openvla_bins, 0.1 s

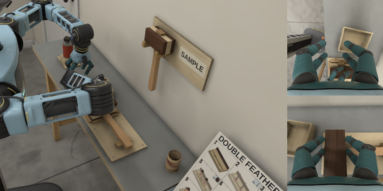R -177 23 1302, 48 38 79, 54 59 -61, 49, tips 19 -33 131, 19 32 131, -19 34 131, -19 -34 131. L -297 -113 1334, -24 63 74, 82 -27 50, 42, tips 19 29 131, 19 -29 131, -19 -29 131, -19 29 131. Base. Camera 954, 11 -77 -63

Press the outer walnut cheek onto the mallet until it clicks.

128 129 129 128 128 128 112 128 128 128 128 128 128 128 128 128 128 128 128 128 128 128 128 128 128 96 128 128 128 128 128 128 128 128 128 128 128 128 128 128 128
